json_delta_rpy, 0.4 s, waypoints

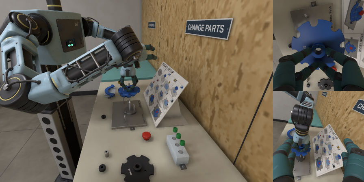R 477 -117 1247, -1 93 -36, 96 12 27, 112, tips 19 -66 131, 19 66 131, -19 66 131, -19 -66 131. L 397 14 1040, 0 0 -100, 99 13 0, 27, tips 19 21 131, 19 -22 131, -19 -6 130, -19 6 130. Base. Camera 572 -699 1378, -16 88 -44, 98 17 -1

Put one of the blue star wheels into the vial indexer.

{"right": {"position": {"x": 0.2, "y": -0.1, "z": 0.0}, "rotation": {"roll": 0.0, "pitch": -0.1, "yaw": 0.0}}, "left": {"position": {"x": -0.1, "y": 2.0, "z": -54.0}, "rotation": {"roll": -0.5, "pitch": -0.2, "yaw": -0.6}, "grip": 0.11, "thumb": {"thumb_x": 0.0, "thumb_y": -9.8, "thumb_z": -2.9}, "index": {"index_x": 0.0, "index_y": 14.9, "index_z": -5.1}, "middle": {"middle_x": 0.0, "middle_y": 11.9, "middle_z": -6.0}, "ring": {"ring_x": 0.0, "ring_y": -11.9, "ring_z": -6.0}}, "base": {"forward": 0.0, "left": -0.1, "turn_left": 0.0}}
